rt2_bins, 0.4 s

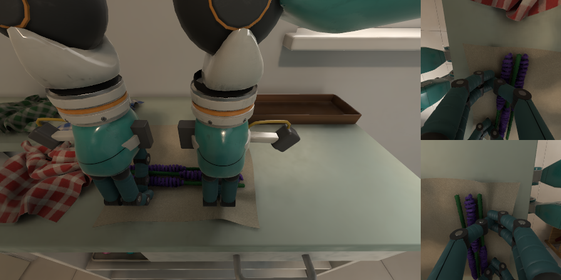R 325 -12 817, -2 0 -100, -100 1 2, 0, tips 0 -2 145, 12 2 146, -12 2 146. L 326 112 817, -3 1 -100, 100 -1 -3, 0, tips 0 1 145, 12 -2 146, -12 -2 146. Base. Head 0 42. Camera 192 0 1048, 74 0 -67, 0 -100 0

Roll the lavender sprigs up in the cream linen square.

0 129 128 133 128 128 128 254 128 128 128 128 128 128 128 128 128 129 128 132 128 128 128 254 128 128 128 128 128 128 128 128 128 128 128 128 128 128
